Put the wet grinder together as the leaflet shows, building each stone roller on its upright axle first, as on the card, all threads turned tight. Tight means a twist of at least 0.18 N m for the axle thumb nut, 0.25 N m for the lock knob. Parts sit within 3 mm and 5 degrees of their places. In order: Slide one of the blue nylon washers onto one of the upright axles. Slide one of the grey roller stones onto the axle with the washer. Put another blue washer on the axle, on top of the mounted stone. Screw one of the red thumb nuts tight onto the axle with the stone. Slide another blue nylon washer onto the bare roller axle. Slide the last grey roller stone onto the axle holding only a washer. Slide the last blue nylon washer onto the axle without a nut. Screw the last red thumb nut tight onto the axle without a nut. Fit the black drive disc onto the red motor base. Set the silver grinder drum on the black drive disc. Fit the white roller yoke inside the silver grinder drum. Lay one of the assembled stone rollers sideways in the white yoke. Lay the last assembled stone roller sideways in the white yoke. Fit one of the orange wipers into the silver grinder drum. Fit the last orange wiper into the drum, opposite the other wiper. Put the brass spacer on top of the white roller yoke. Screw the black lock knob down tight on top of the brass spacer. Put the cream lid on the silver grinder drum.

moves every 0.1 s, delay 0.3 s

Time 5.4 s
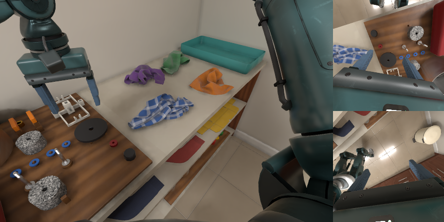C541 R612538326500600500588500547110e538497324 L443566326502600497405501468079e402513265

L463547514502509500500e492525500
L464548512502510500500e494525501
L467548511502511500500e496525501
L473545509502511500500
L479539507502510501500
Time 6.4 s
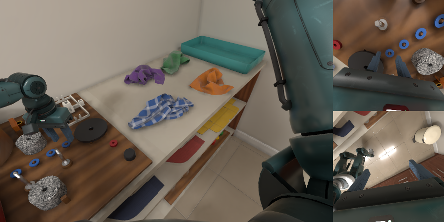C541 R612538326500600500588500547110e538497324 L410612337501600499400501503042e395540266

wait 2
L500502500
L499505500
L499509499500500501500
L499511499
L500509499
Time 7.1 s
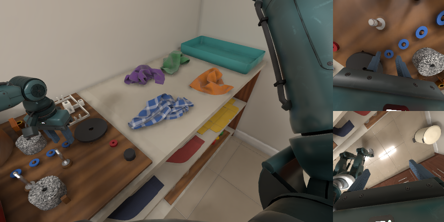C541 R612538326500600500588500547110e538497324 L409614337501600500400501504042e395540266

L500506500
hold
hold
L500499500500500500460
L500499500500500500460
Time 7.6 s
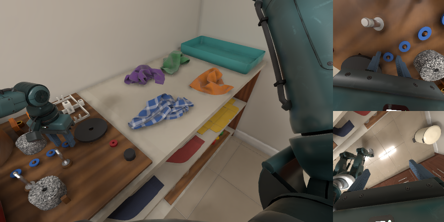C541 R612538326500600500588500547110e538497324 L409618337500600500400500504042e395543266

L500500500500500500460
hold
hold
hold
hold
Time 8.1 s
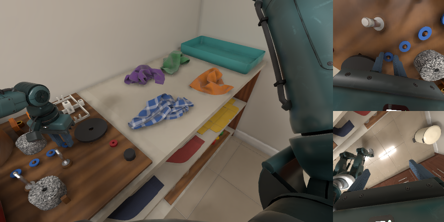C541 R612538326500600500588500547110e538497324 L409618337500600500400500504026e396543266

hold
L500499500
L500497500
L500490499500499500500
L501483497500497500500
L504474492500494500500e493481493
L507468487500490500500
L509464481500487500500
L511466477500485500500
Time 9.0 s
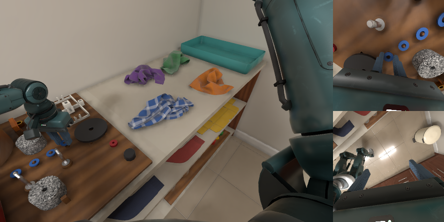C541 R612538326500600500588500547110e538497324 L409614336500600500400500502026e395541265

L512473476500485500500
L511482478499486499500
L508491485499490499500
L505497492499494499500
hold
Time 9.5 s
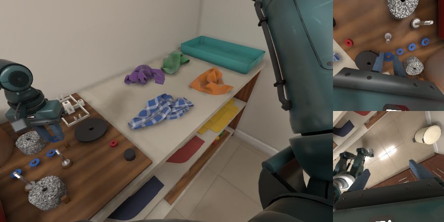C541 R612538326500600500588500547110e538497324 L414597327499600501402500479026e388530258

L500500499
hold
hold
hold
hold
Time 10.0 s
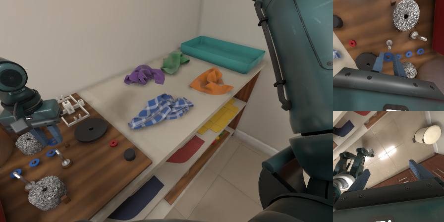C541 R612538326500600500588500547110e538497324 L417595322501600500405501469026e387528255

hold
L501502497
L502504494e499497498
L503508492
L503510492
L502512495
L500513498
L500514500
